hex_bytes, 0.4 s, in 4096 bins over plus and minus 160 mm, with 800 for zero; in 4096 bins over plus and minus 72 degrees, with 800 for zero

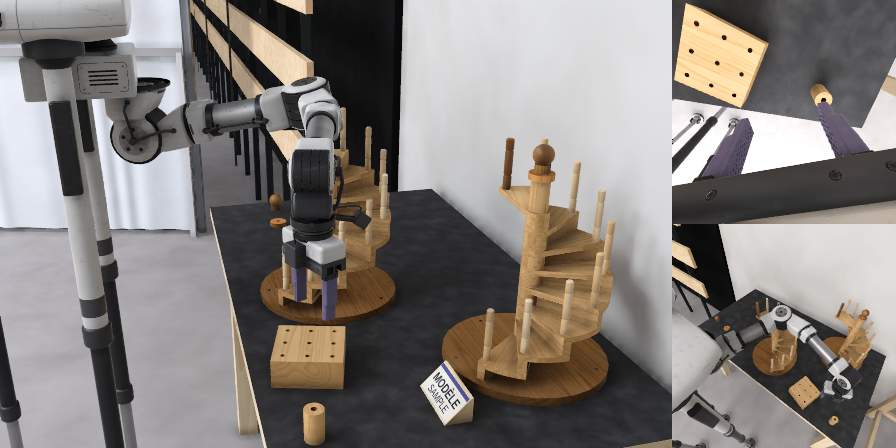R -38 541 1042, 0 100 1, 60 1 -80, 70. Base. Camera 746, 0 36 93, 100 0 0

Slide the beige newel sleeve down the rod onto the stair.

5FFAA2BE88008008005D9800800800
